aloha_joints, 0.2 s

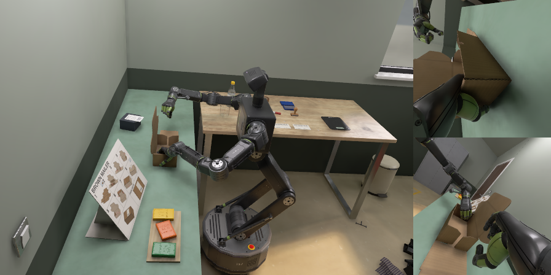R joints 61 49 -47 76 128 -70 -66, 542 -197 158, 11 52 -85, 17 83 53, 22, tips 17 21 106, 17 72 107, 6 44 74, -10 40 66, -21 39 60. L joints 68 45 -78 96 75 -40 -50, 563 121 20, 55 4 -83, -4 100 2, 4, tips 14 -32 124, 21 -51 124, 3 -52 125, -12 -52 122, -28 -52 109. Torso joints 402. Base. Camera 458 1694 1130, -8 -86 -50, -100 4 9
[1.178, 0.787, -1.368, 1.683, 1.307, -0.697, -0.875, 0.05, 0.014, -0.032, 0.124, 0.021, -0.051, 0.124, 0.003, -0.052, 0.125, -0.012, -0.052, 0.122, -0.028, -0.052, 0.109, 1.065, 0.862, -0.822, 1.320, 2.228, -1.223, -1.155, 0.23, 0.017, 0.021, 0.106, 0.017, 0.072, 0.107, 0.006, 0.044, 0.074, -0.010, 0.040, 0.066, -0.021, 0.039, 0.060, 0.402, 0.000, 0.000, 0.000]

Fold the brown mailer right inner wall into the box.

[1.158, 0.788, -1.375, 1.681, 1.277, -0.669, -0.870, 0.00, 0.017, -0.054, 0.117, 0.021, -0.044, 0.121, 0.005, -0.046, 0.121, -0.012, -0.049, 0.121, -0.027, -0.051, 0.109, 1.056, 0.883, -0.856, 1.286, 2.152, -1.258, -1.176, 0.23, 0.017, 0.021, 0.106, 0.016, 0.072, 0.107, 0.006, 0.044, 0.074, -0.010, 0.040, 0.066, -0.021, 0.039, 0.059, 0.402, 0.000, 0.000, 0.000]
